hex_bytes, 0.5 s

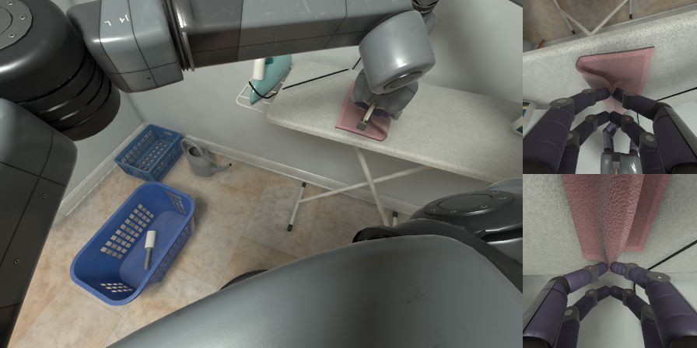R 396 345 667, 16 91 39, -93 0 36, 2, tips 22 -12 175, 22 10 174, -22 7 174, -22 -8 174. L 302 340 455, 42 71 57, -80 0 59, 2, tips 22 12 175, 22 -9 174, -22 -8 175, -22 7 175. Camera 1312, 0 83 56, 100 0 0

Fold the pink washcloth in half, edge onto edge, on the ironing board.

83891B8A4800800800FF68008008008008008008008008008008008008A8918851800800800FFF800800800800800800800800800800800800
